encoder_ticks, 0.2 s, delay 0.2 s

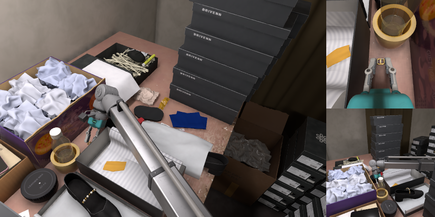R joints -16 227 262 38 -111 65, 883 360 44, -51 45 -73, 67 75 0, 19. Torso joints 487. Camera 344 283 746, 66 -26 -71, -29 -95 8
1863,227,262,2483,784,2792,19,487

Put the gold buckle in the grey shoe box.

1863,228,263,2478,786,2790,7,528
